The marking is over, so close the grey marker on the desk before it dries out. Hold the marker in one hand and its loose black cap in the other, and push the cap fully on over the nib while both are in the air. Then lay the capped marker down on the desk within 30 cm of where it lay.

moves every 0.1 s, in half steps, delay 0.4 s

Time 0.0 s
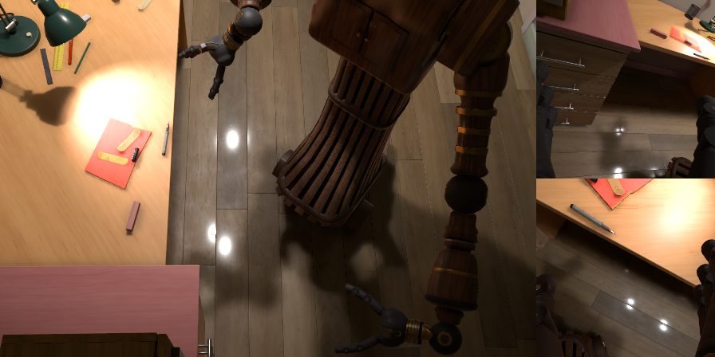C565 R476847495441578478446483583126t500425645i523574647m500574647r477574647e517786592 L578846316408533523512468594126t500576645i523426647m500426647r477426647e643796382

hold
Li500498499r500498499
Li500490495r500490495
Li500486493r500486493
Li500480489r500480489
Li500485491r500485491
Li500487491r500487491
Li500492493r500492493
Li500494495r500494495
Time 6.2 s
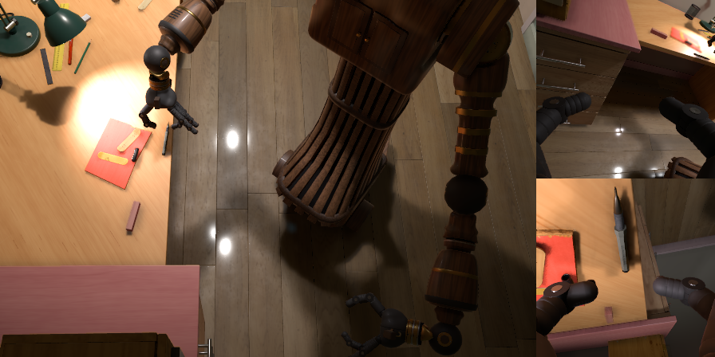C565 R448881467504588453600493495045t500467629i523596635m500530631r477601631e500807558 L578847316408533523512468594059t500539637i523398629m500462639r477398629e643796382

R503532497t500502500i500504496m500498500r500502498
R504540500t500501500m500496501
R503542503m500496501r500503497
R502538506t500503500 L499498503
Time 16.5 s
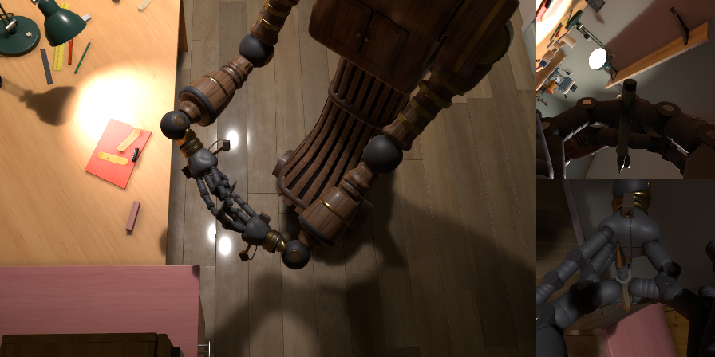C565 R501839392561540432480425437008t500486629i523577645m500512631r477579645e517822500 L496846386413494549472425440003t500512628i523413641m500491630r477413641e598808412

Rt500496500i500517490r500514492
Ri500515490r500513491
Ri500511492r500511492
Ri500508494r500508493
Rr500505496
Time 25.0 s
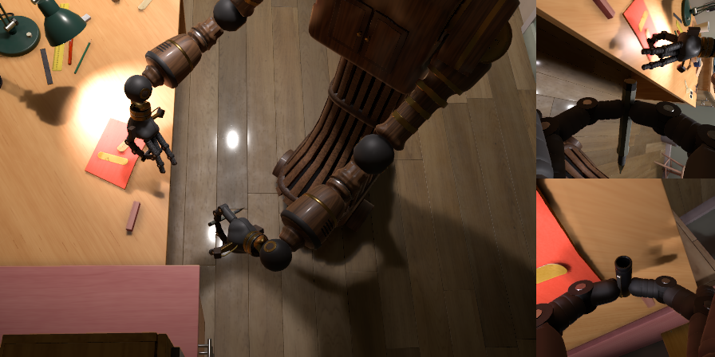C565 R440880437505588452582470452006t500486629i523587641m500510631r477577646e499816524 L493846377436554554487423562003t500512628i523413641m500491630r477413641e589798407

R565484468509550455500i500495502r500501500
R564484466511550454500
R562482467513550455500
R563482469515548454500
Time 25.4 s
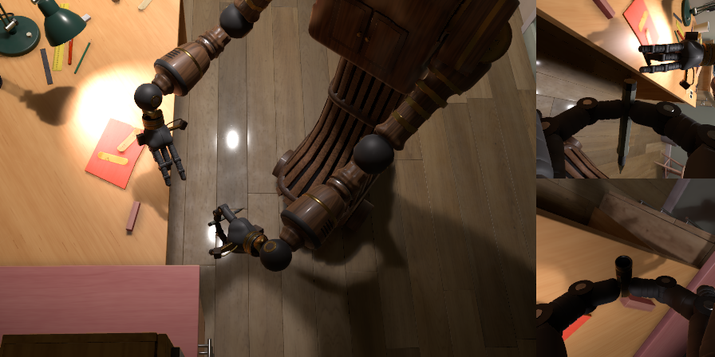C565 R457876428516586451537449423006t500486629i523581644m500510631r477577645e504819520 L493846378436554554487423562003t500512628i523413641m500491630r477413641e589798407

R564482471515548454500
R564484471518548455500
R562484471520546456500
R562482471522546456500
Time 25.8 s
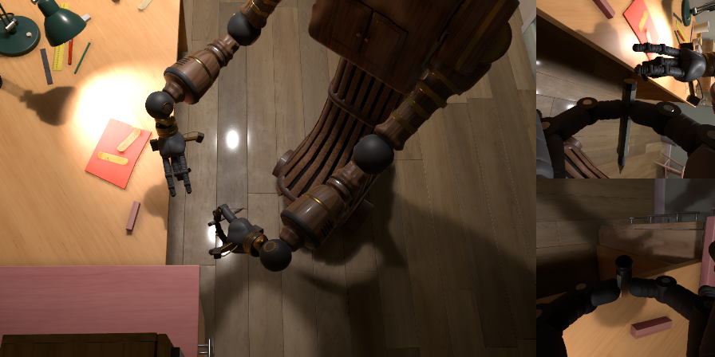C565 R469873421526583451493450413006t500486629i523578645m500510631r477578645e510821516 L493846378436554554487423562003t500512628i523413641m500491630r477413641e589798407

R563482475524546455500
R560482477524546455500
R557484476525546457500
R558486477528544458500
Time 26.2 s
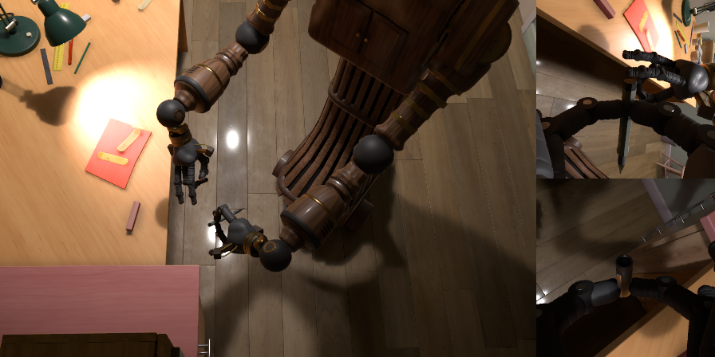C565 R485869413537579451444477420006t500486629i523578645m500510631r477578645e516823510 L494846377436554554487423562003t500512628i523413641m500491630r477413641e589798407

R559486479529544457500
R559484479531542456500
R557484480534542457500
R555486481535542459500
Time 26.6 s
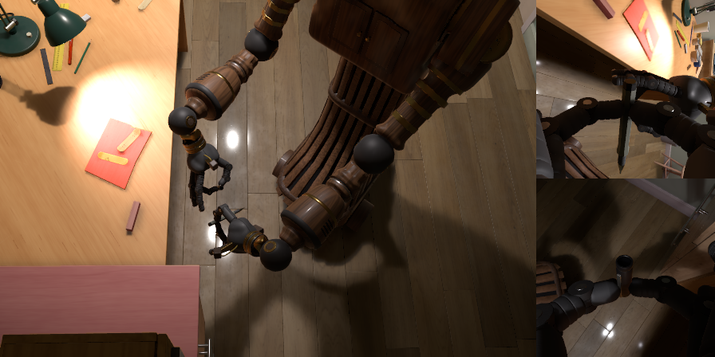C565 R497866409545575451420510441006t500486629i523578645m500510631r477578645e523825505 L493846378436554554487423562003t500512628i523413641m500491630r477413641e589797407

R555488481535540459500 L502500499
R553488482536538458500
R545488483534536463500
R534488483530530469500 L500498500
